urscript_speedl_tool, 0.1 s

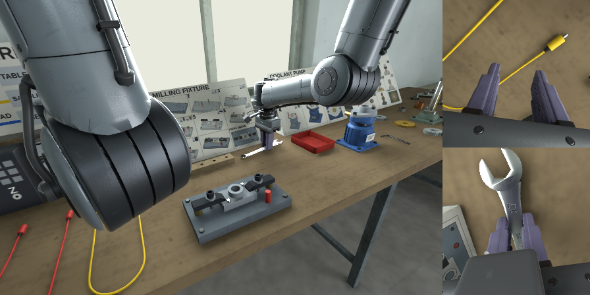R 158 389 753, 0 100 0, 51 0 -86, 18. L -303 303 437, 0 100 0, 44 0 90, 40. Base. Camera 414, -3 46 89, 100 7 0

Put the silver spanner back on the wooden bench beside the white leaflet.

speedl(in_tool([-0.002, -0.001, 0.019, 0.00, 0.00, 0.00]), a=5) # right
rq_move(255) # right
speedl(in_tool([0.000, 0.000, 0.000, 0.00, 0.00, 0.00]), a=5) # left
rq_move(147) # left
set_base([0.000, 0.000, 0.00])
